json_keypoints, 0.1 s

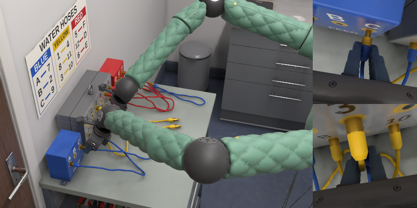R 967 34 63, 46 -3 -89, -5 -100 0, 14. L 980 217 78, 49 -3 -87, -6 -100 1, 14. Base. Camera 501 1300 1238, 15 -76 -63, -98 -20 1
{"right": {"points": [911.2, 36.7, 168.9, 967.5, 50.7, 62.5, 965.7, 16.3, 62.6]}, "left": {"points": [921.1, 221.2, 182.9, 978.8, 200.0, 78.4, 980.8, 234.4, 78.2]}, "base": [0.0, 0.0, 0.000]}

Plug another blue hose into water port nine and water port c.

{"right": {"points": [909.0, 36.1, 166.7, 966.8, 43.1, 61.3, 965.7, 23.2, 61.3]}, "left": {"points": [923.2, 220.6, 182.0, 982.1, 206.1, 78.0, 983.3, 226.5, 77.8]}, "base": [0.0, 0.0, 0.001]}
